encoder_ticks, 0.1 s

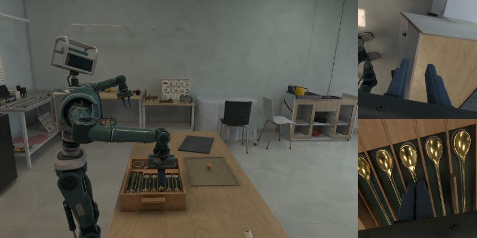R joints 80 90 -87 87 -90 83 -78, 365 -578 1031, -1 -1 -100, -96 26 1, 1. L joints 33 88 -14 120 -84 93 104, 373 379 1164, 22 -10 -97, 92 -30 24, 25. Torso joints 502. Base. Camera 93 -1541 1577, 33 91 -25, 94 -33 2
2962,3071,1055,3033,1025,2997,1161,1,2427,3044,1886,3419,1095,3109,3230,25,502,0,0,2048

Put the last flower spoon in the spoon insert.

2960,3068,1054,3031,1025,2994,1161,16,2427,3044,1886,3418,1095,3110,3230,25,502,0,0,2048
